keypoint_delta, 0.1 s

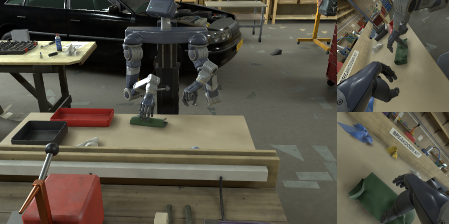R -122 876 1793, -5 98 -19, -23 -19 -95, 94, tips 15 -8 124, 21 101 125, 3 101 125, -13 101 122, -27 97 106. L 122 782 1779, 2 100 -9, 98 0 21, 22, tips 15 -29 124, 24 -65 125, 6 -66 125, -10 -40 66, -22 -39 60. Base. Camera 1744, 0 43 90, 100 1 0

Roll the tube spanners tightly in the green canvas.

R506497511496507478495481476i500500500m500500500r500501500l499503499 L500500500505500501496500499t500500501i500500500m500500500r500500500l500500500 B500500500
